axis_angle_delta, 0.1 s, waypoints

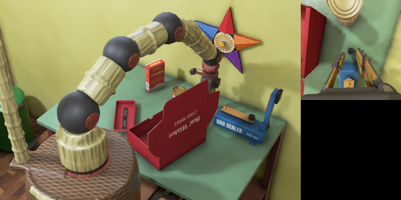R 698 -327 61, 1 0 -100, 97 -24 1, 40. Base. Camera -898 -463 1425, 74 19 -64, 24 -97 -1

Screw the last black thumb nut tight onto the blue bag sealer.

position: 0.0 0.0 -0.7; rotation: 0.13 0.42 0.90 1.1
base: 0.0 -0.1 0.0
